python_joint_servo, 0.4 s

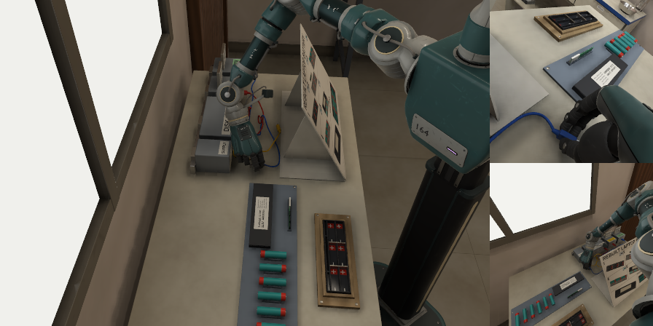R joints 45 93 -96 94 -38 49 74, 249 -408 21, -17 5 -98, 30 95 0, 4, tips 15 38 124, 23 57 125, 6 56 125, -10 43 56, -22 42 51. Torso joints 742. Base. Camera 826 385 1012, -39 -58 -71, -83 55 1
arm.servo_j([0.788, 1.622, -1.667, 1.646, -0.670, 0.861, 1.285])
arm.gripper.move(0.004)
arm.move_thumb(0.015, 0.038, 0.124)
arm.move_index(0.023, 0.057, 0.125)
arm.move_middle(0.006, 0.056, 0.125)
arm.move_ring(-0.010, 0.043, 0.056)
arm.move_little(-0.022, 0.042, 0.051)
torso.move(0.742)
base.move(0.000, 0.000, 0.000)

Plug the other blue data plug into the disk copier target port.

arm.servo_j([0.782, 1.618, -1.673, 1.643, -0.660, 0.847, 1.277])
arm.gripper.move(0.006)
arm.move_thumb(0.015, 0.036, 0.124)
arm.move_index(0.024, 0.059, 0.125)
arm.move_middle(0.006, 0.058, 0.125)
arm.move_ring(-0.010, 0.042, 0.056)
arm.move_little(-0.021, 0.041, 0.051)
